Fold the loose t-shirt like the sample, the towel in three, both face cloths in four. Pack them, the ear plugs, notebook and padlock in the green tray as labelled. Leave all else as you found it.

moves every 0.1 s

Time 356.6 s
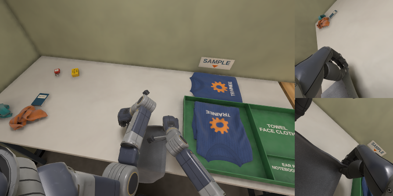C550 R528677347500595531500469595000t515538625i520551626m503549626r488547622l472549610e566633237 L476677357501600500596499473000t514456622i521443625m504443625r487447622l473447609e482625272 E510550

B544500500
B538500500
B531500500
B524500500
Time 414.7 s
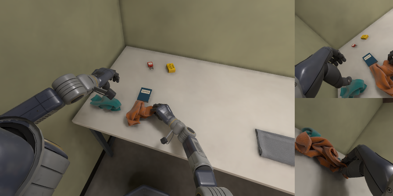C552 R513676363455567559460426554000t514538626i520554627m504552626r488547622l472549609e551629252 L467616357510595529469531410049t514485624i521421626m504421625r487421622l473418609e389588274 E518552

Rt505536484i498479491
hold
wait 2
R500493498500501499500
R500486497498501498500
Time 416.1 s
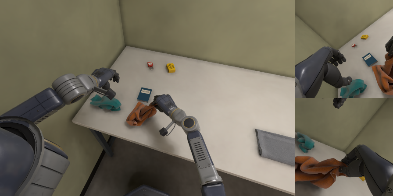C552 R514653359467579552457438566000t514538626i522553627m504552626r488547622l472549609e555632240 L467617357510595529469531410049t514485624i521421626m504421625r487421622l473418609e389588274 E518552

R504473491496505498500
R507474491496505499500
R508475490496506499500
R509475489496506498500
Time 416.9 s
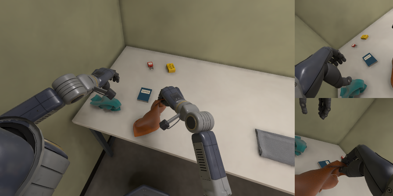C552 R521631350480586547466449579000t514538626i522553627m504552626r488547622l472549609e554633237 L467617357510595529469531410049t514485624i521421626m504421625r487421622l473418609e389588274 E518552

R511475487496505499500
R511476487496505499500
R511476487496505498500
R511476487496505498500
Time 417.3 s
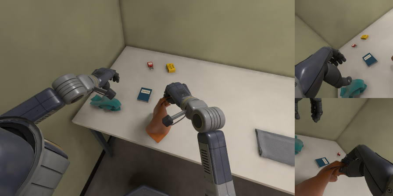C552 R526620344485589543472455585000t514538626i522553626m504552626r488547622l472549609e554632240 L467617357510595529469531410049t514485624i521421626m504421625r487421622l473418609e389588274 E518552

R510476486496505498500
R510476486496506499500
R510477486497506499500
R511477486497507499500
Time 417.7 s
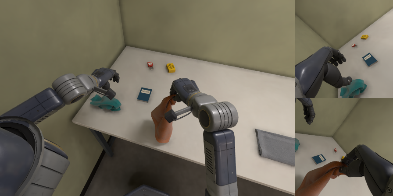C552 R530610338490592539479460589000t514538626i522553626m504552626r488547622l472549609e553631245 L467617357510595529469531410049t514485624i521421626m504421625r487421622l473418609e389588274 E518552

R511477486497507500500
R511477486497507500500
R511478486497507500500
R511478485497507500500
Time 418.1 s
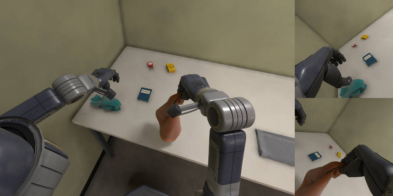C552 R535600333494593536489464592000t513538626i522553626m504552626r488547622l472549609e551629252 L467617357510595529469531410049t514485624i521421626m504421625r487421622l473418609e389588274 E518552

R511477485497507500500
R511478485497507499500
R512478485497507499500
R512479485498506500500
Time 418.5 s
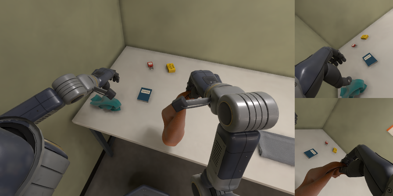C552 R540591326499595532499468595000t513538626i522553626m504552626r488547622l472549609e549624263 L467617357510595529469531410049t514485624i521421626m504421625r487421622l473418609e389588274 E518552

R510484487498505500500
R508488490498504500500
R506489493499503500500e487490511
R506488493500503499500e460487504
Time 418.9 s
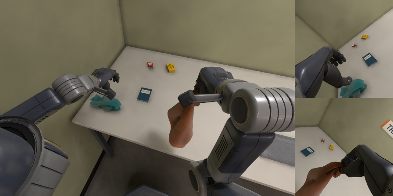C552 R543585322500595531505469595000t513538626i522553626m504553626r488547622l472549609e545619269 L467616357510595529469531410049t514485624i521421626m504421625r487421622l473418609e389588274 E518552

R507487490499504499500e437479499
R509485486497506500500e431468500
R510485485497506500500e444465501
R509487487497505499500e464471502
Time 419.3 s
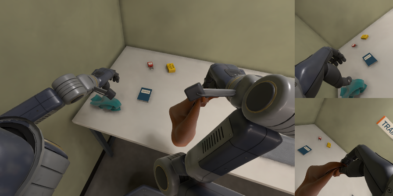C552 R547579317502596528512472595000t513538626i522553626m504553626r488547622l472549609e520607270 L467616357510595529469531410049t514485624i521421626m504421625r487421622l473418609e390588274 E518552

R508491491e481482502
Re493493501
R502499499500501500500
hold
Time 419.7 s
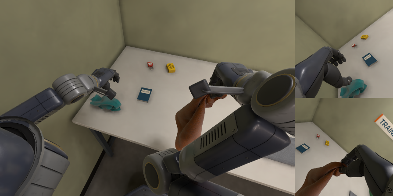C552 R549577315504596526515474595000t513538626i522553626m504553626r488547622l472549609e514602270 L467617357510595529469531410049t514485624i521421626m504421625r487421622l473418609e389588274 E518552

hold
hold
hold
hold
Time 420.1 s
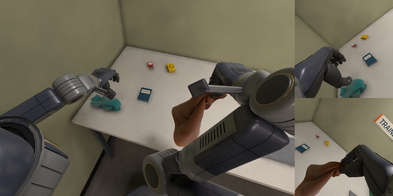C552 R549577315504596526515474595000t513538626i522553626m504553626r488547622l472549609e515602270 L467616357510595529469531410049t514485624i521421626m504421625r487421622l473418609e389588274 E518552

hold
B498498500
B492491500
B482482500
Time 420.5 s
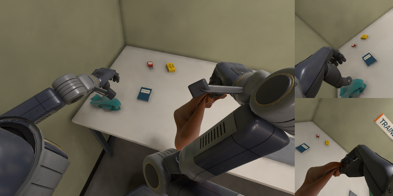C552 R549577315504597526515474595000t513538626i522553626m504553626r488547622l472549609e515602269 L467617357510595529469530410049t514485624i521421626m504421625r487421622l473418609e390588272 E518552

B473473500
B466465500
R503498493 B462460500
B458457500
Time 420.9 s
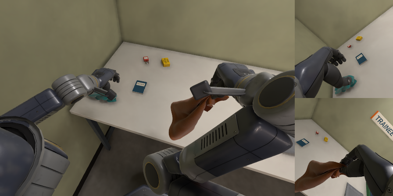C552 R549576315504596526515473595000t513538626i522553626m504553626r488547622l472549609e515602271 L467616356510595529469531410049t514485624i521421626m504421625r487421622l473418609e390588274 E518552

B457456500
B459457499
B463461499
B467466500
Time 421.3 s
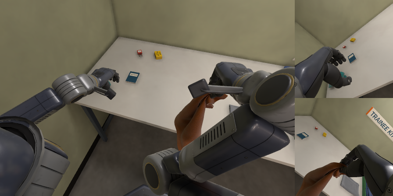C552 R549577316504596526515473595000t513538626i522553626m504553626r488547622l472549609e514602271 L467616358510595529469531410049t514485624i521421626m504421625r487421622l473418609e389588275 E518552

B474473500
B482482500
B492492500
hold
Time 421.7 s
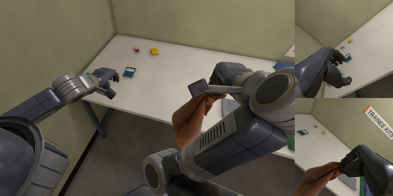C552 R548576316503596527515473595000t513538626i522553626m504553626r488547622l472549609e513602272 L466616358510595530469531410049t514485624i521421626m504421625r487421622l473418609e388588276 E518552

hold
hold
hold
hold
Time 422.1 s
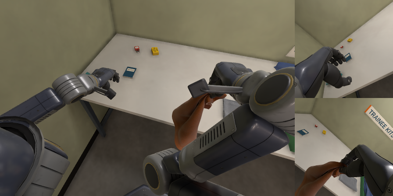C552 R549577315504597526515474595000t513538626i522553626m504553626r488547622l472549609e515602269 L467617357510595529469531410049t514485624i521421626m504421625r487421622l473418609e390588273 E518552

hold
hold
hold
hold
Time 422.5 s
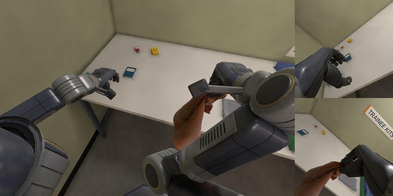C552 R549577315504596526515474595000t513538626i522553626m504553626r488547622l472549609e515602271 L467617357510595529469531410049t514485624i521421626m504421625r487421622l473418609e389588274 E518552

hold
hold
L501497498
R501500498e501501496 L501496498e500496500
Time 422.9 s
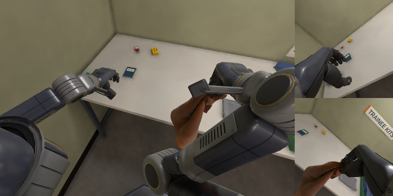C552 R549577315504596526515474595000t513538626i522553626m504553626r488547622l472549609e515602270 L467616357510595529469531410049t514485624i521421626m504421625r487421622l473418609e389588274 E518552

Re502501493 L501493499e500493500
Re503501491 L500490499e500491500
Re503501489 L500488498e500489500
Re504501486 L501485498e500486500
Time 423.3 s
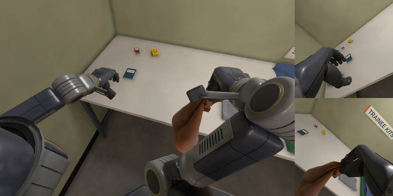C552 R549581315504596526515474595000t513538626i522553626m504553626r488547622l472549609e516606267 L467616357510595529469531410049t514485624i521421626m504421625r487421622l473418609e389588274 E518552

Re506501483 L501483499e500484501
Re508501481 L501482499e500482500
Re510501479 L501481499e500481500
Re511500477 L501479498e500480500
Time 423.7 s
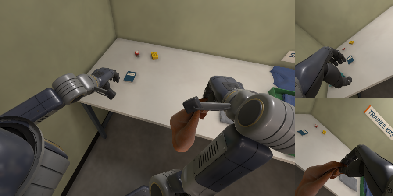C552 R549589315504596526515474595000t513538626i522552626m504553626r488547622l472549609e519615259 L467617357510595529469531410049t514485624i521421626m504421625r487421622l473418609e389588274 E518552

Re513499476 L501478498e500479500
Re515498475 L500478498e500479500
Re516497475 L500479499e500479500
Re518496476 L501479499e500480501
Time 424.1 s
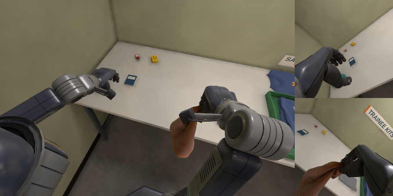C552 R549598315504596526515474595000t513538626i522552626m504553626r488547622l472549609e525623248 L467617357510595529469531410049t514485624i521421626m504421625r487421622l473418609e389588274 E518552

Re519496477 L501480499e500481501
Re518495479 L501482498e500483500
Re517494481 L501483498e500484500
Re516494484 L501485499e500486500
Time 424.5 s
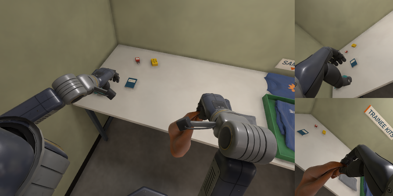C552 R549606315504596526515474595000t513538626i522552626m504553626r488547622l472549609e533629238 L467617357510595529469531410049t514485624i521421626m504421625r487421622l473418609e389588274 E518552

Re514495487 L501488499e500488501
Re511495491 L501490498e500491500
R501499499 L500493498e500494500
L500496499e500497500
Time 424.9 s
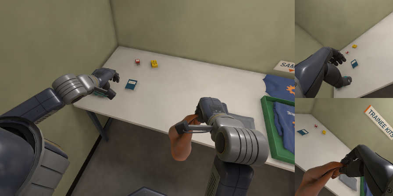C552 R549610316504596526515474595000t513538626i522552626m504553626r488547622l472549609e538631234 L467617357510595529469531410049t514485624i521421626m504421625r487421622l473418609e389588274 E518552

hold
hold
hold
hold
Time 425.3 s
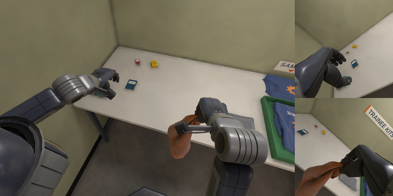C552 R549610315504596526515474595000t513538626i522552626m504553626r488547622l472549609e539631233 L467617357510595529469531410049t514485624i521421626m504421625r487421622l473418609e389588274 E518552

hold
R502498499 L507502498501500497500e508517497
R503498501501501500500 L515506499503499494500e517536491
R504498503501502500500 L521511499505499491500e529551483
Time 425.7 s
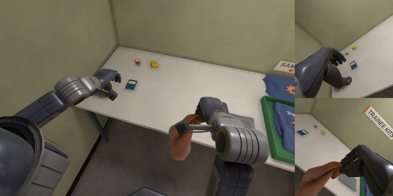C552 R549610316504596527515473595000t513538626i522552626m504553626r488547622l472549609e538631234 L470618357514594531471534410049t514485624i521421626m504421625r487421622l473418609e393596272 E518552

R505498504501503500500 L526514499506499489500e534551477
R505497504502503499500 L527515498506499488500
R504497504502503499500 L526515497506499487500
R504498504502503500500 L524515495506499487500
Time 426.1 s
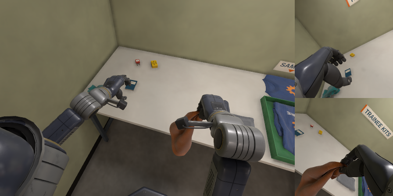C552 R551609319506596528519471594000t513538626i522552626m504553626r488547622l472549609e537630235 L482625357531587539480546413049t514485624i521421626m504421625r487421622l473418609e407614261 E518552

R504497504502503500500 L521514495506499487500
R503498503 L519513494505499487500
R502498503501502500500 L517513493502500487500
R502498503501502500500 L516513493498502487500
